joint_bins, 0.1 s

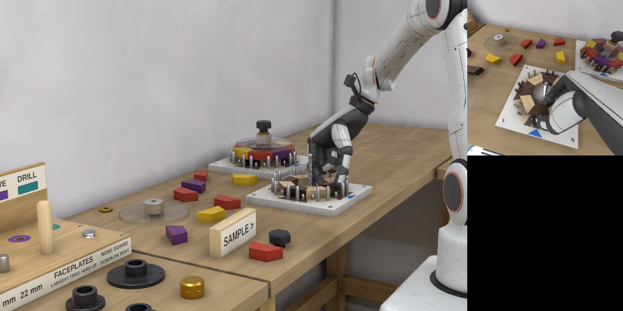R joints 48 16 104 14 73 -67, 476 -254 45, -23 45 -86, 95 -9 -30, 13, tips 22 42 177, 22 88 178, 10 64 89, -14 60 79, -31 59 72. Torso joints 398. Base. Camera -227 1308 503, 52 -83 -22, -85 -53 -1

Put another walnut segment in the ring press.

128 128 128 128 129 128 0 128 128 128 128 128 128 128 128 128 128 128 128 128 128 128 128 128 128 128
